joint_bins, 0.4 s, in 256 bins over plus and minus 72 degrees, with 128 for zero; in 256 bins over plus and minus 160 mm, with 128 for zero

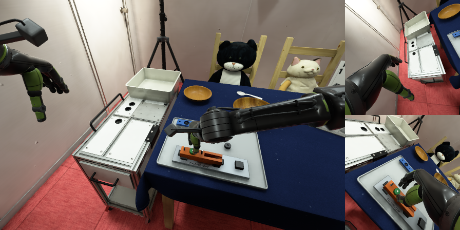R joints 105 41 -112 125 54 -74 96, 454 -128 78, 0 1 -100, 100 -7 0, 23, tips 15 28 124, 24 66 125, 7 66 125, -10 40 66, -22 39 59. L joints 98 55 -60 112 -103 101 -129, 461 242 295, 0 0 -100, -100 0 0, 96, tips 15 12 123, 21 -106 124, 4 -106 125, -13 -107 122, -28 -104 102. Torso joints 266. Base. Camera 107 -10 516, 77 -9 -63, -12 -99 0

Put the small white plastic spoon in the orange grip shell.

132 130 132 125 136 127 120 27 129 132 127 128 125 128 128 126 128 128 128 127 128 128 128 128 128 128 128 128 128 128 255 128 128 128 128 128 128 128 128 128 128 128 128 128 128 128 128 128 128 128
